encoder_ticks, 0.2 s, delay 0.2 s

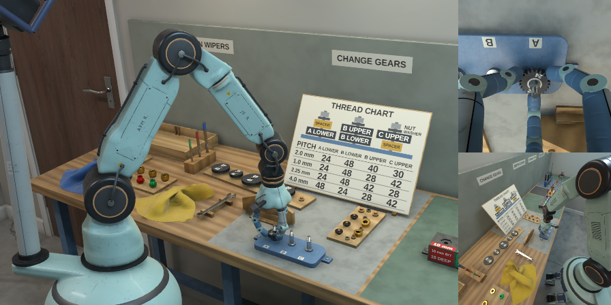R joints 58 24 121 11 32 -108, 206 -353 40, -1 0 -100, 76 65 0, 32, tips 0 -24 147, 21 12 146, -21 11 146. Torso joints 287. Base. Camera -1067 -644 863, 87 28 -40, 27 -96 -7
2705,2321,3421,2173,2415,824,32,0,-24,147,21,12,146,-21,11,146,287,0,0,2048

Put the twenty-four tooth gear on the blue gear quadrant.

2704,2326,3422,2175,2407,822,17,0,-8,140,5,0,138,-5,-1,138,287,0,0,2048
